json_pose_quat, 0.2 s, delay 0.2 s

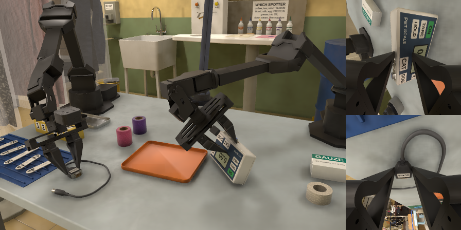R 497 -203 20, 14 41 -90, -94 34 1, 30. L 374 163 77, -40 54 -74, 42 -61 -67, 30. Camera 1005 263 397, -87 -33 -36, -34 94 -3
{"right": {"position": [0.497, -0.203, 0.020], "rotation": [0.181, -0.558, 0.800, 0.129], "gripper": 0.030}, "left": {"position": [0.374, 0.163, 0.077], "rotation": [0.343, -0.889, -0.281, 0.115], "gripper": 0.030}}

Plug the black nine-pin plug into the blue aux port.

{"right": {"rotation": [0.181, -0.558, 0.799, 0.130], "gripper": 0.020}, "left": {"position": [0.382, 0.151, 0.077], "rotation": [0.215, -0.931, -0.286, 0.075], "gripper": 0.057}}
